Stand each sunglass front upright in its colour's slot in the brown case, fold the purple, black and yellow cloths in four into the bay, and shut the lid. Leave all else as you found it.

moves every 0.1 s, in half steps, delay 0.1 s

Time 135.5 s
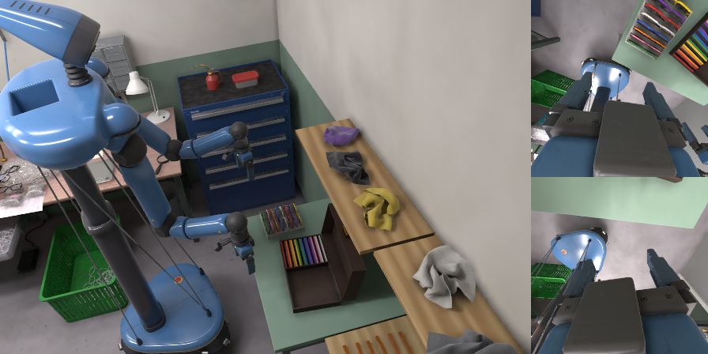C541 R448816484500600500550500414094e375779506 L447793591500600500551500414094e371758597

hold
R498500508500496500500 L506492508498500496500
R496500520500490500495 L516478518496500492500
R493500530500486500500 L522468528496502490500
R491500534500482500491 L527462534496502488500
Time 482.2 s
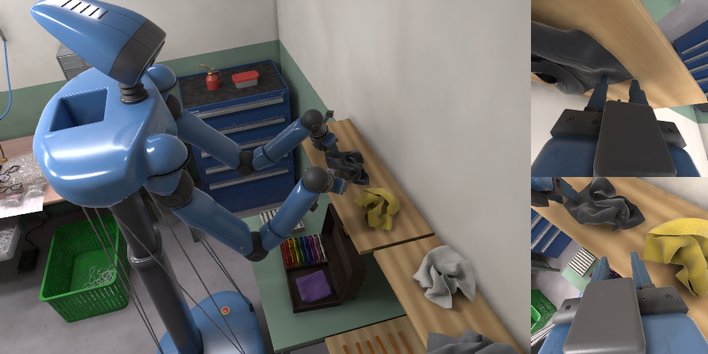C541 R538735499537570561585500448040e465755455 L540749563533589533428500570040e455743548

L500506500500500500494
hold
L500506500500500502494
hold
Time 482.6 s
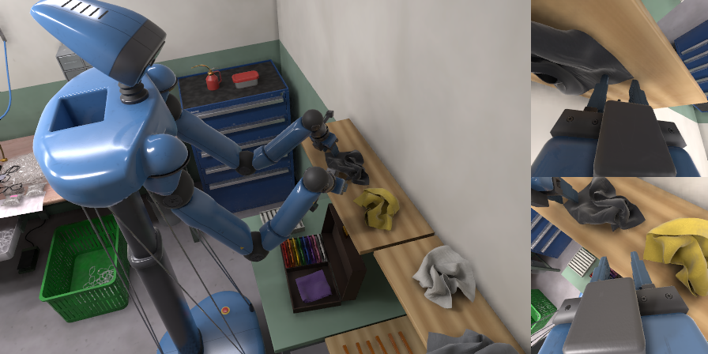C541 R538735499537570561585500448040e465755455 L540749563533588533428500570034e455743548

hold
hold
L500506500498500500494
hold
hold
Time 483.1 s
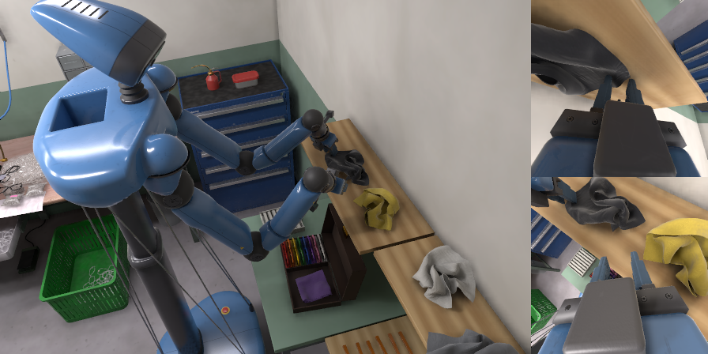C541 R538735499537570561585500448040e465755455 L540749563533589533428500570028e455743548

L500508500
L500508500500500500494
hold
L500506500500500502494
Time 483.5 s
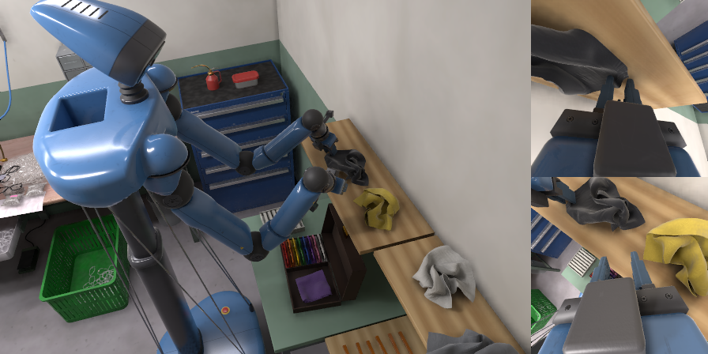C541 R538735499537570561585500448040e465755455 L539749563533588533428500570022e455743548

hold
L502508500
hold
L500508500500500500494
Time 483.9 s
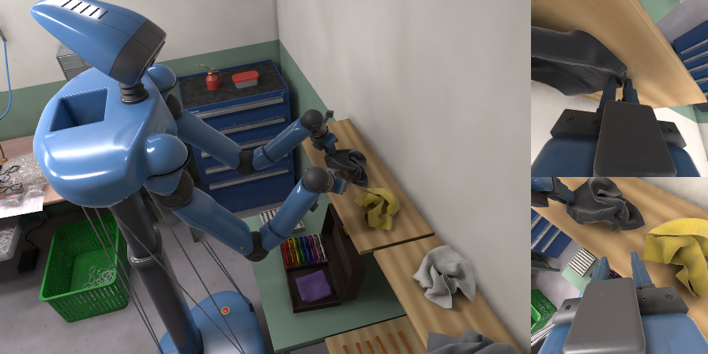C541 R538735499537570561585500448040e465755455 L539749563532589533428500570016e455743548

hold
L502506500498500502497
hold
L502508500500500500495
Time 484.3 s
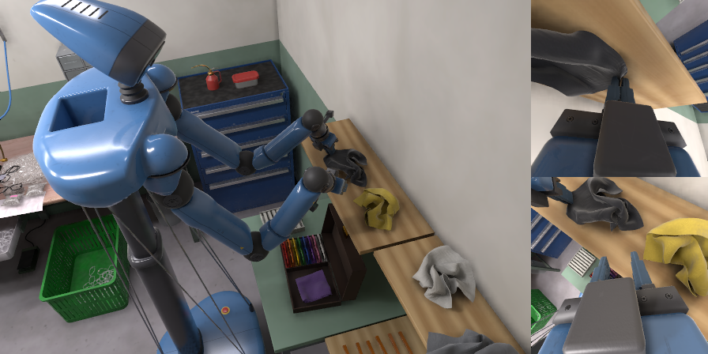C541 R538735499537570561585500448040e465755455 L539749563532589533428500570006e455743548

hold
hold
L500506502
hold
L500508500
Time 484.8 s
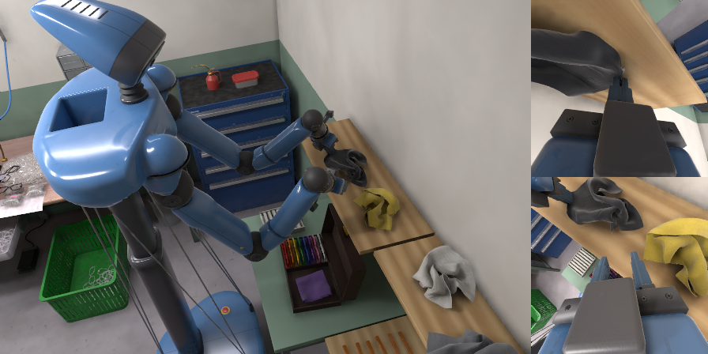C541 R538735499537570561585500448040e465755455 L539749563533588533428500570002e455743548

hold
hold
L500500506498498494500
L498492510496494488500
L496486512492490484500
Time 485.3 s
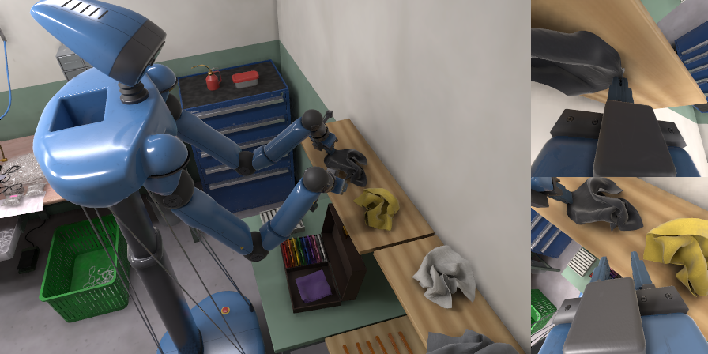C541 R538735499537570561585500448040e465755455 L539748564534588533428502569002e455744548

L494484512490488482500
L492484514488488482500
L492488516484488484500
L492490516482486484500
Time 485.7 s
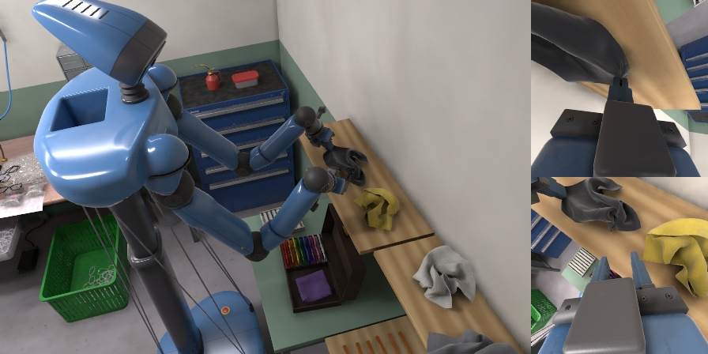C541 R538735499537570561585500448040e465755455 L538745567544585529423519561002e451747551

L492492516482484484500
L490492516480484484500
L488492516478486484500
L488492514476486486500
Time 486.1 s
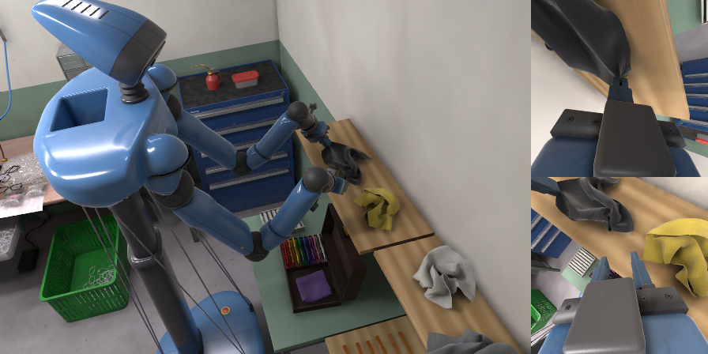C541 R538735499537570561585500448040e465755455 L537743570550584523420534550002e449749554

L486494514474484486500
L486494516474484488500
L486492514476486488500
L486492512476486488500
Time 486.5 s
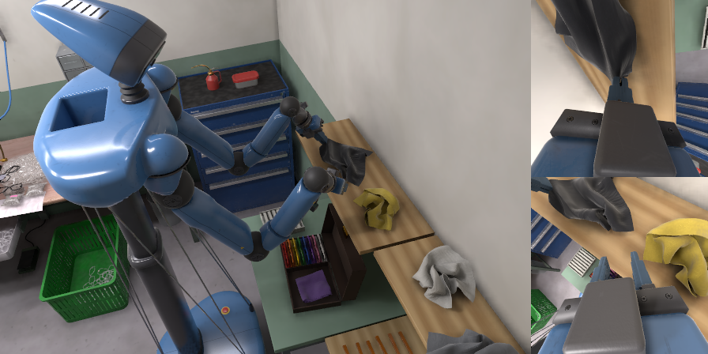C541 R538735499537570561585500448040e465755455 L534742573557581513420551532002e445751558

L484492512474486490500
L484492512474486490500
L484494510474486492500
L484492508476488492500
